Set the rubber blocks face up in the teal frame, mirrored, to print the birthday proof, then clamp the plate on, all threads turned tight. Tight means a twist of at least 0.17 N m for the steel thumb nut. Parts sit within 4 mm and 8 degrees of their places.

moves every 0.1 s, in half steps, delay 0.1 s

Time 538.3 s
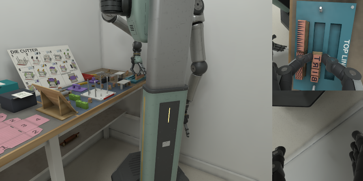C520 R599693551505600503459499591126t500425645i523574647m500574647r477574647e600553510 L503585588499596473413513548012t500515645i523412640m500485647r477410640e453476570

L500502500
hold
hold
hold
Lt500497499m500507498r500497498
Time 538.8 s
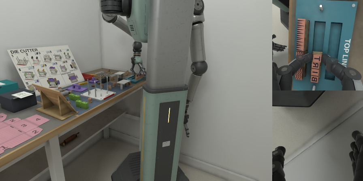C520 R599693551505600503459499591126t500425645i523574647m500574647r477574647e600553510 L503586588499596473413513548013t500515645i523412640m500485647r477410640e454476570

Lt500499499m500502499r500499499
L498498499t500501500m500499500r500499500
hold
Lt500501500m500499500
Lt500501500m500499500r500499500
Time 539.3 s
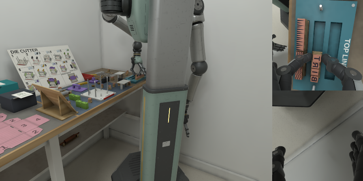C520 R599693551505600503459499591126t500425645i523574647m500574647r477574647e600553510 L503585588499596473413513548015t500516645i523412640m500483647r477411640e454476570

Lt500503500m500497500
Lt500503500
Lt500503500i500495497m500499500r500497498
Li500490493r500494495
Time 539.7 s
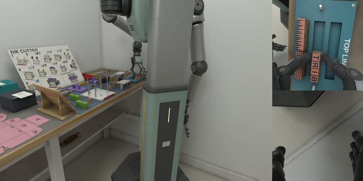C520 R599693551505600503459499591126t500425645i523574647m500574647r477574647e600553510 L503585588499596473413512548020t500519645i523412640m500481647r477411640e454476570

Li500489492r500495496
L497490498i500491493r500491493
L497478498t500501500i500493494r500491492
L496462495501502498500t500502500m500499500r500492493
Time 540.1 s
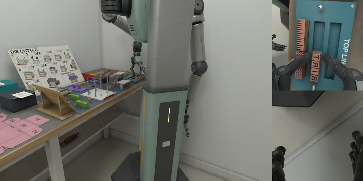C520 R599693551505600503459499591126t500425645i523574647m500574647r477574647e600553510 L503584588499596473413512548021t500520645i523401633m500481647r477406637e453476570

L492454487501508498500m500499499
L478466472504520498500r500497498
L464484451505534496500i500499499
L448494432505548494500e445472484
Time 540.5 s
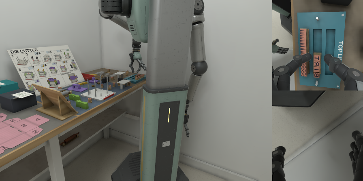C520 R599693551505600503459499591126t500425645i523574647m500574647r477574647e600553510 L500577584498597475419512557023t500522645i523398630m500480646r477403634e448470570

L437496417504558491500r500495496e432468478
L433498412505562489500e430474471
L433500412504562488500r500497497e430480467
L433498412501562488500e434480465
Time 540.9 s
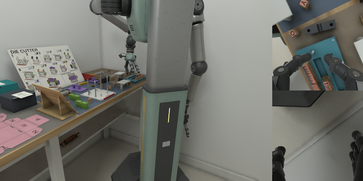C520 R599693551505600503459499591126t500425645i523574647m500574647r477574647e600553511 L488577569495598480446514583024t500522645i523398629m500480646r477399631e434464565

L434498410501562488500r500498498e435484460
L435498413501562488500r500496497e427500451
L434498415498560489500e417528437
L441500425497554490500r500497498e421536435
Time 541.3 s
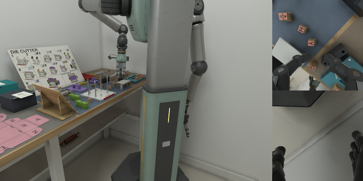C520 R599693551505600503459499591126t500425645i523574647m500574647r477574647e600553511 L472577548495599484497516599024t500522645i523398629m500480646r477399630e419462556

L453506436496544492500e442526448
Re499498504 L472520460498528496500e471522472
L487532481498514499500e485536484
L496530492e493540490
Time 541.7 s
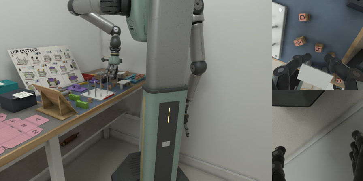C520 R599693551505600503460499591126t500425645i523574647m500574647r477574647e600552511 L463580537496599484525517595024t500522645i523397629m500480646r477398630e406468545

L498520499e498530493
L500510500e498518496
hold
hold
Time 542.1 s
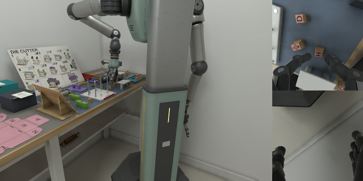C520 R599693551505600503459499591126t500425645i523574647m500574647r477574647e600553510 L463584537496598483526518595024t500522645i523397629m500480646r477398630e404474543

hold
hold
hold
L501500498
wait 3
L502504497
L504512495500498500500
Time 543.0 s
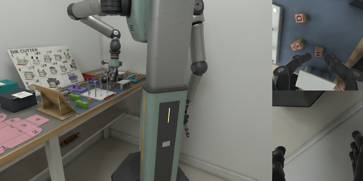C520 R599693551505600503459499591126t500425645i523574647m500574647r477574647e600553510 L463584537495598483526517595024t500522645i523397629m500480646r477398630e405474543

L502516494500496500500
L501518496
L501516498
L501512498t500497499m500501500
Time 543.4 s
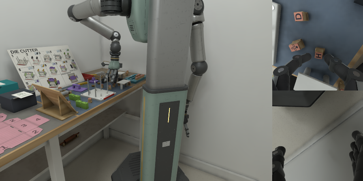C520 R599693551505600503459499591126t500425645i523574647m500574647r477574647e600553510 L463587536496598483524518595024t500522645i523397629m500480646r477398630e405477543

Lt500494499m500504500
L501502498
Lt500495500m500504500
Lt500496500m500504500
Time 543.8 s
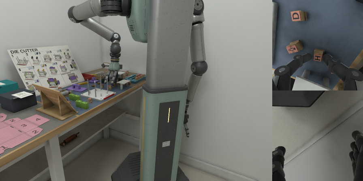C520 R599693551505600503459499591126t500425645i523574647m500574647r477574647e600553510 L463589536496598483524518595018t500518645i523397629m500483646r477398630e405479543

Lt500496500m500504500
L500496497t500499500i500501501m500503499
L500490497t500497498i500505504m500506497r500503502
L501480498i500506505r500505504
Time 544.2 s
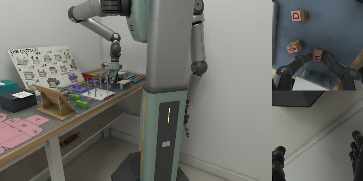C520 R599693551505600503459499591126t500425645i523574647m500574647r477574647e600553510 L463589536496598483524518595014t500516645i523398629m500484647r477398630e405478543

L502458501500498500500t500495498i500506505m500507498r500505505
L505444504500496500500i500506505r500503502
L515452516500486500500i500506505
L528470533500472500500i500507505r500502502
